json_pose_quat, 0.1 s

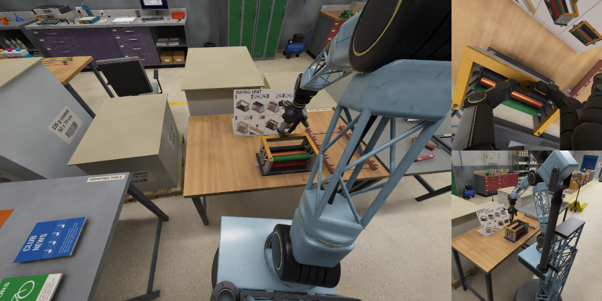R 625 -99 173, 2 -2 -100, 58 -82 2, 36, tips 0 -31 176, 30 124 157, 0 28 177, -30 124 157. Base. Head 3 52. Camera 15 207 769, 62 3 -79, 5 -100 0
{"arm": {"position": [0.625, -0.099, 0.173], "rotation": [0.010, 0.953, 0.303, 0.006], "gripper": 0.036, "thumb": [0.000, -0.031, 0.176], "index": [0.030, 0.124, 0.157], "middle": [0.000, 0.028, 0.177], "ring": [-0.030, 0.124, 0.157]}, "base": [0.000, 0.000, 0.000], "head": [0.052, 0.906]}

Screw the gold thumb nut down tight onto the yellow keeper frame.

{"arm": {"position": [0.625, -0.098, 0.174], "rotation": [0.009, 0.878, 0.479, 0.008], "gripper": 0.037, "middle": [0.000, 0.029, 0.178], "ring": [-0.030, 0.124, 0.158]}}
